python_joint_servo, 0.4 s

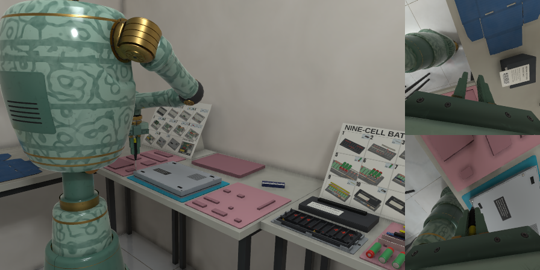R joints 61 9 -96 93 88 -98 -116, 336 18 118, 1 0 -100, 81 -58 1, 13. L joints 42 90 -71 131 90 -79 18, 264 387 199, 1 0 -100, 76 64 1, 22. Torso joints 467. Base. Camera -785 -831 506, 88 42 -22, 43 -90 1
right.servo_j([1.064, 0.161, -1.677, 1.631, 1.530, -1.718, -2.027])
right.gripper.move(0.013)
left.servo_j([0.732, 1.564, -1.242, 2.282, 1.567, -1.373, 0.319])
left.gripper.move(0.022)
torso.move(0.467)
base.move(0.000, 0.000, 0.000)

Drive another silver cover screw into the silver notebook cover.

right.servo_j([1.053, 0.170, -1.664, 1.635, 1.521, -1.721, -1.064])
right.gripper.move(0.000)
